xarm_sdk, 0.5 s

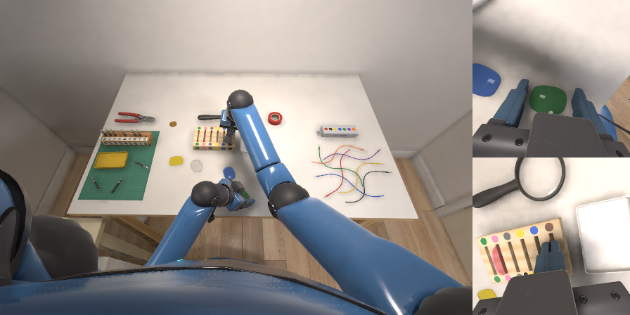R 627 117 857, 25 19 -95, 9 -98 -18, 2. L 388 29 818, 41 -42 -81, -71 -70 0, 66. Camera 97 11 1538, 52 8 -85, 16 -99 0
right.set_servo_cartesian([626.6, 116.8, 856.9, -169.5, -15.0, 2.2])
right.set_gripper_position(16)
left.set_servo_cartesian([388.4, 29.1, 818.0, -179.9, -36.0, -45.6])
left.set_gripper_position(599)

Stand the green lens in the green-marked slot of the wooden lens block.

right.set_servo_cartesian([626.2, 116.9, 854.5, -169.6, -14.9, 2.3])
right.set_gripper_position(115)
left.set_servo_cartesian([389.3, 30.2, 816.7, -179.9, -36.0, -45.6])
left.set_gripper_position(477)
